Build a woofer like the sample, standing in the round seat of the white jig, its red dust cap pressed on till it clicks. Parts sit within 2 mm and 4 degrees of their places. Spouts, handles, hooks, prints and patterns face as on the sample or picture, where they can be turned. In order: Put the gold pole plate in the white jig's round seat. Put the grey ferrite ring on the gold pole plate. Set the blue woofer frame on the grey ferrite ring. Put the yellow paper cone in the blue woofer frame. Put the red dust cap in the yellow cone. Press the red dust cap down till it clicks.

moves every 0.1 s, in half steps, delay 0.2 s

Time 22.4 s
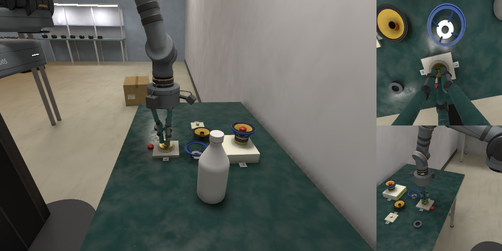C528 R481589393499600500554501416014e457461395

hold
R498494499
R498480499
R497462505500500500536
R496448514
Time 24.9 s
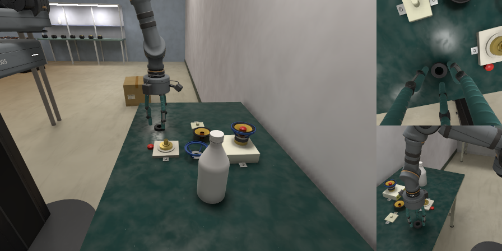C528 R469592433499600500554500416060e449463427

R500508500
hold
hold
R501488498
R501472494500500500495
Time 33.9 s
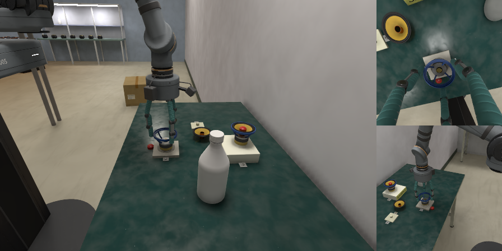C528 R481582393500600500551500414082e454456396

hold
hold
hold
R500492500
R500480500
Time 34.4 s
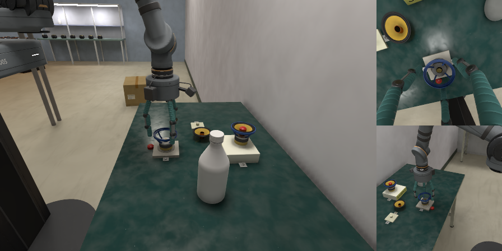C528 R481582393500600500551500414092e454456396

R508468506500498500497
R522462515
R545466527
R567482542
R579498552500498500500
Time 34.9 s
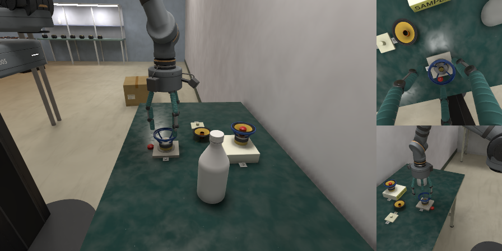C528 R484575395500600500552500415089e453452397

R583508554500498500500
R581518553500496500500
R582526551
R571534546
R553542533
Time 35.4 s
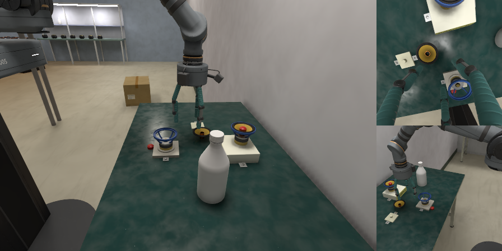C528 R505576408498600499554500416089e459463404

R535542520503498497500
R516532508
R506520501
hold
hold
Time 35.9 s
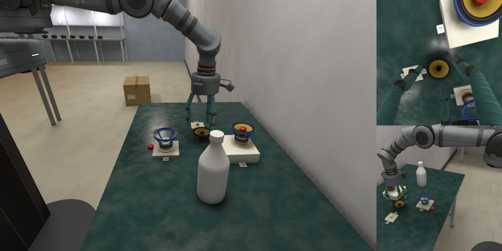C528 R515586414498600500555501416089e464483406

hold
hold
hold
R500508500
R502516501
R502520501
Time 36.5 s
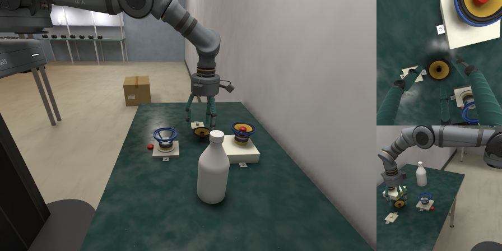C528 R515586414499600500555501416089e464484406

R500516500
R500510500498500499500
R500506500
hold
hold
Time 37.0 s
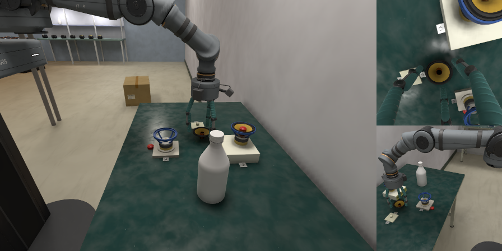C528 R515590415499600500555500416089e464488406

R500500500500500500485
hold
R500500500
hold
hold
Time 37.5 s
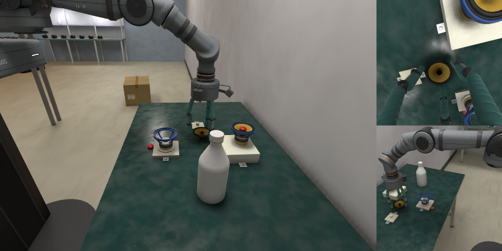C528 R515590415499600500555500416077e464488406

hold
R500488500500500500497
R498474499
R495458497
R488446492
R468440479
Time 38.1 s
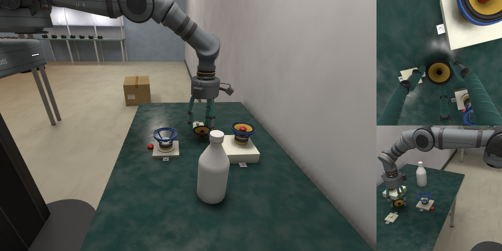C528 R515588415499600500555500416075e464485407

R447442467
R433450458
R427460453
R422468449
R422476450
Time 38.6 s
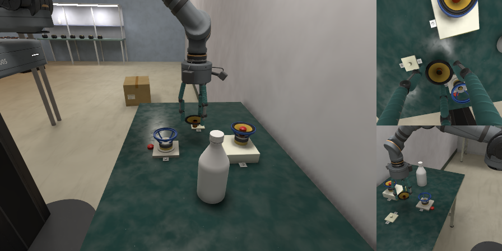C528 R505573408500600500555500416075e459462405

R422490450
R427506453
R447528467
R472546480
R490542493
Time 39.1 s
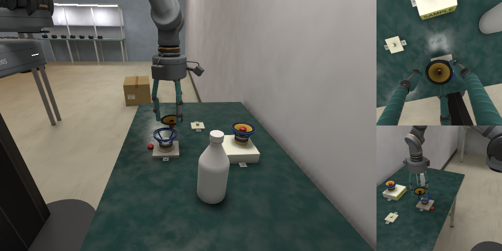C528 R484569395500600500555500416075e450447398

R498528499
hold
hold
hold
hold
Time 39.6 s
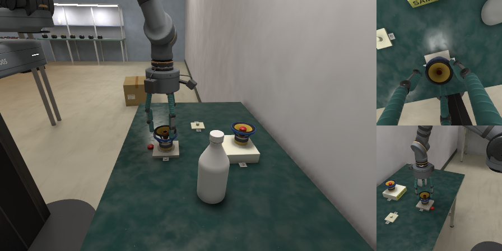C528 R481577393499600500555500416075e453451396

hold
R500506500
R500510500
R500510500
R500506500
R500504500
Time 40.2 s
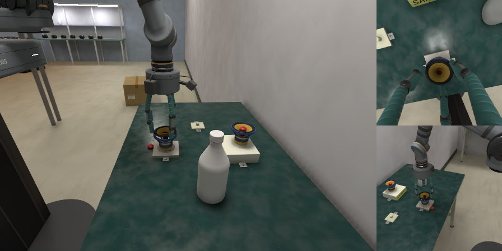C528 R481578393499600500555500416075e453452396

hold
hold
R498500499500500500511
hold
hold
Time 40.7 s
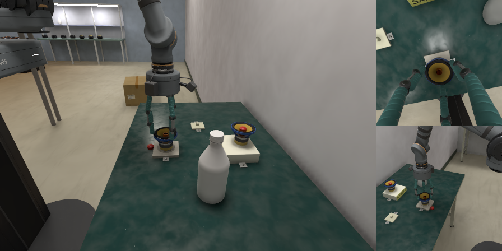C528 R481579393499600500555500416075e453453396

hold
R500498500
R499488502
R494478504500502500500
R482470511500508500500
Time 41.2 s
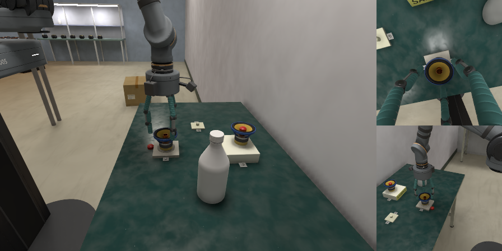C528 R481578392499600500555500416086e453453396

R469468519500516500500
R460474525500524500500
R453486529500530500500
R452502528500534500500
R454518527501534503500
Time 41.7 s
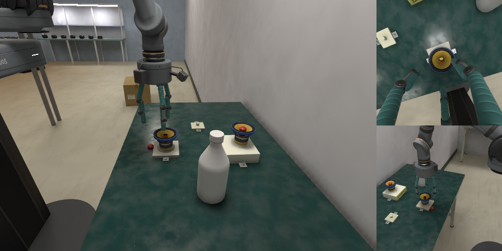C528 R473571397500600500542500409086e448445399

R466542522501530503500
R478564514500526500500
R490572507500516500500
R497564503
R500546500
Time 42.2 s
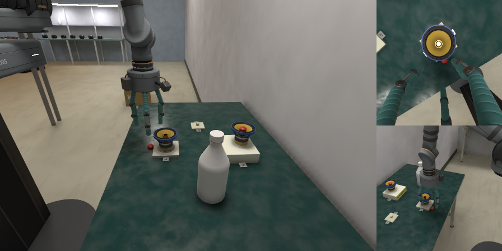C528 R464581403499600500516500401086e446449404

R500526500
R500512500
hold
R500500500
hold
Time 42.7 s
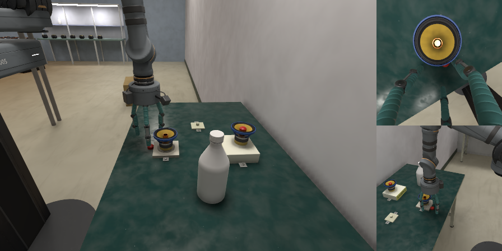C528 R464590403499600500515500401086e451459404

hold
R504510500
R507520499e499524502
R505522498498500499500
R500518500
R500512500
R503506499
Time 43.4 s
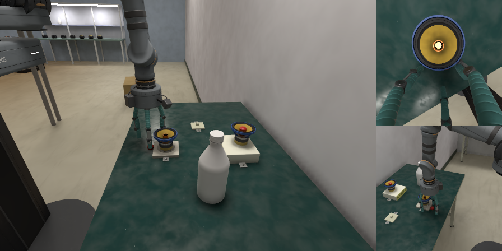C528 R465594403499600500515500401086e451462404

hold
hold
R499500502500500500460
R500500500500500500460
R500500500500500500460
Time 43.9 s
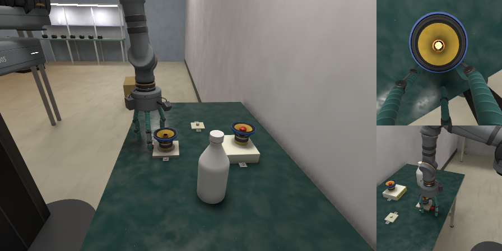C528 R465595403500600499515500401086e451464404

R500500500500500500460
R500500500500500500460
R500500500500500500460
R500500500500500500466
hold
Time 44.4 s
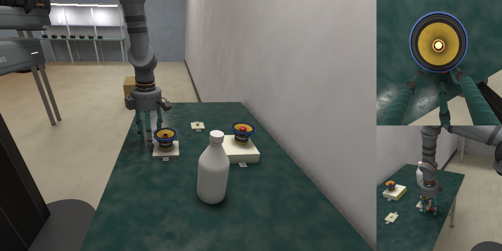C528 R465595403500600499515499401054e451464404

hold
hold
hold
hold
R500500500500500500494
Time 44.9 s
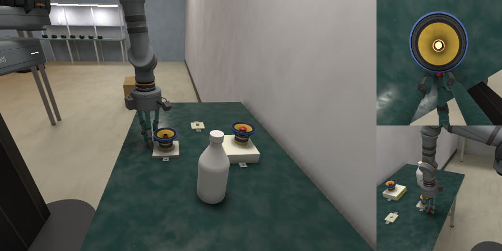C528 R465595403500600499515499401025e451464404

hold
hold
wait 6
R500500500500500500510
R500500500500500500504
hold
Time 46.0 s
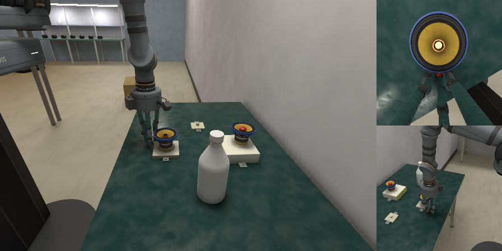C528 R465595403500600499515499401024e451464404

hold
hold
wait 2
R499498497
R497498497
hold
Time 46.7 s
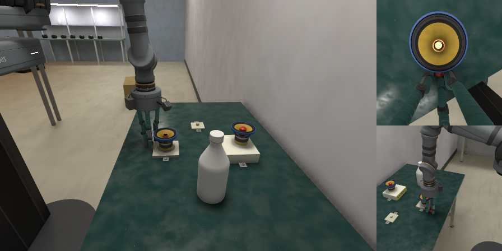C528 R465595403500600499515499401029e451464404

hold
hold
R500500500500500500492
hold
hold
hold
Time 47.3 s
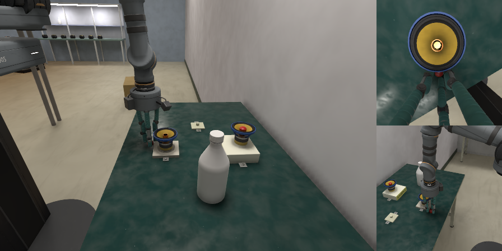C528 R465595402500600499515500401026e451464404

hold
hold
R500488500
R500472500
R500454500500498500500
R500440500502494501500
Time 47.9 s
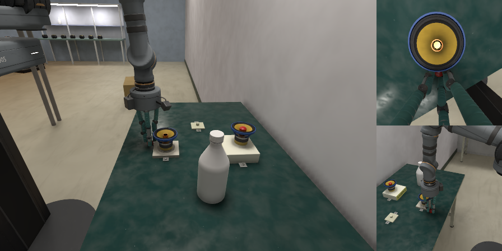C528 R465594402500600499515499401023e451463404

R504424500502482501500
R510414493500474500500
R522420486499468502500
R537434477499466502500
R557466463499466502500
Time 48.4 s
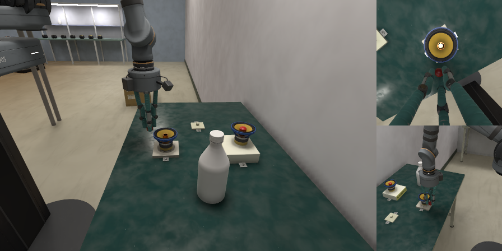C528 R466577402500600500526500404023e445447404

R569496457500468500500
R554528465502476501500
R531546481500486500500
R512544492
R504528500
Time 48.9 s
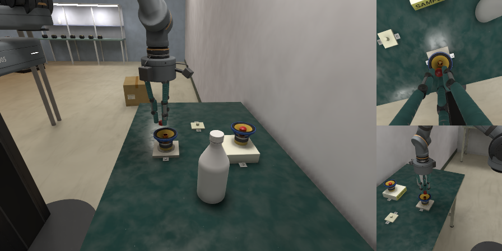C528 R479570393499600500552500415023e449446397

R500514500
R500504500
hold
hold
hold
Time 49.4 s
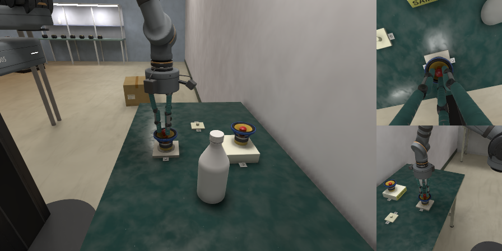C528 R481577392500600500554500416023e452452396

R500504500
R500508500
R502508501
R502506501
R500506500500500500496
hold
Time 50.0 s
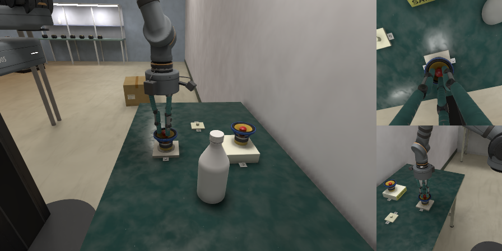C528 R481578393500600499554500416023e453453396

hold
hold
hold
R500500500500500500510
R500502500500500500505
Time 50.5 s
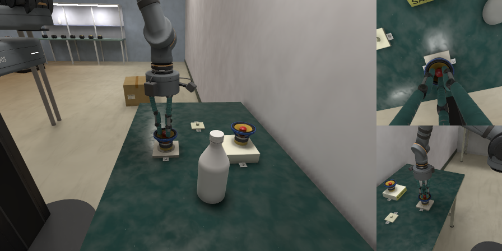C528 R481579393500600499554500416023e453453396

hold
hold
hold
hold
hold
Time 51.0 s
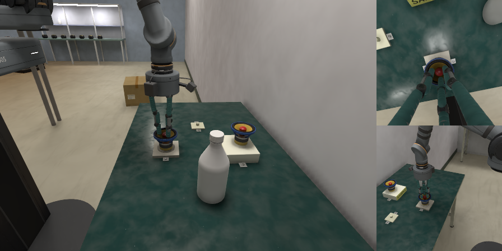C528 R481579393500600499554500416028e453453396

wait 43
R500500500
R500496500
R500494500500500500490
R500496500500500500490
R500498500500500500472
hold
hold
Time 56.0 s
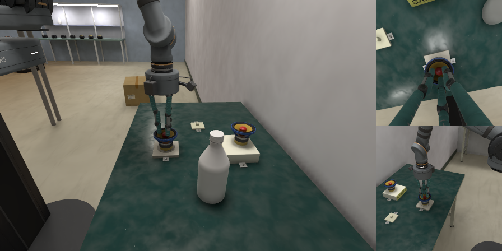C528 R481578393500600500554500416020e453453396

hold
hold
hold
hold
R500504500
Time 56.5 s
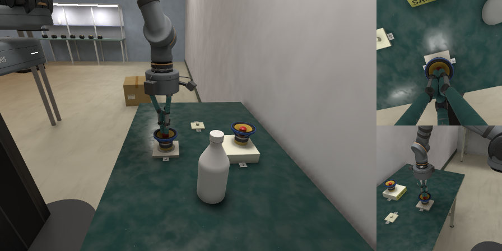C528 R481578393500600499554500416002e453453396

R500508500
R500512500
R500516500
R500524500
R500532500
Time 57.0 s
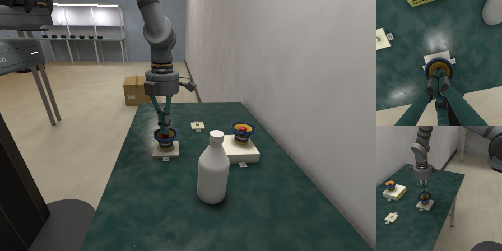C528 R481579393500600499554500416002e453453396

R500532500
R500532500
hold
hold
R500506500
R500480500502500501540
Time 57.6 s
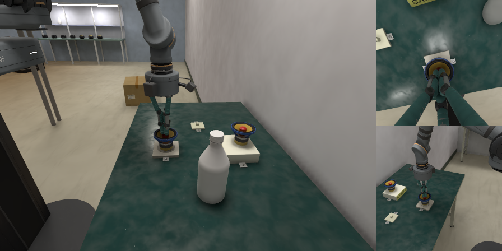C528 R481579393500600500554499416002e453454396

R500456500502500496540
R496440500501500487540
R491434500501500478540
R491430500503500475540
R489436499502500477540
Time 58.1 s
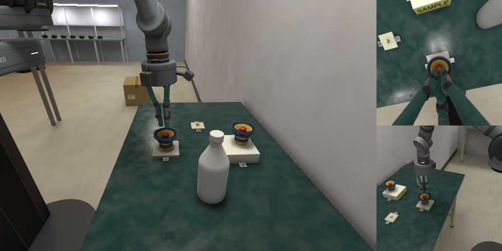C528 R480570393507600501554497416016e448446396

R486446496500500480540
R486460498501500487540
R487474499501500494540
R494490499499500497540
R498498499500500500540
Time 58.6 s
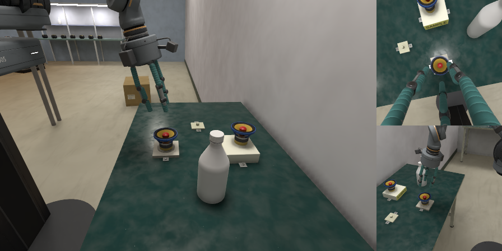C528 R477555392525597502553488416061e431433398

R500502500500500500540
R500502500500500500540
R500500500499500502535
hold
hold
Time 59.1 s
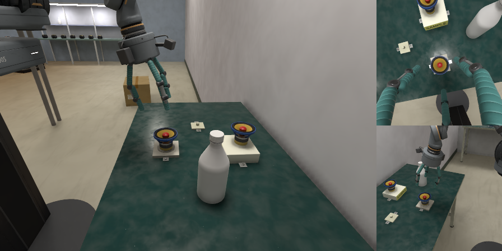C528 R477554392526597502553488416106e429432399

hold
hold
hold
hold
hold
